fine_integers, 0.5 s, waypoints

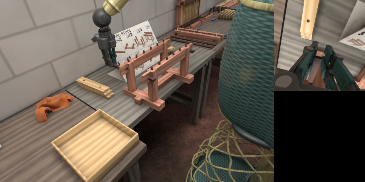R 729 149 998, 1 0 -100, -4 -100 0, 18. Base. Camera 37 747 1438, 54 -61 -59, -79 -60 -10
72876,14936,99784,31400,-700,123,1773,0,0,0

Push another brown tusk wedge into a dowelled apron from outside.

71738,14978,100083,31403,-562,116,141,5,0,-1
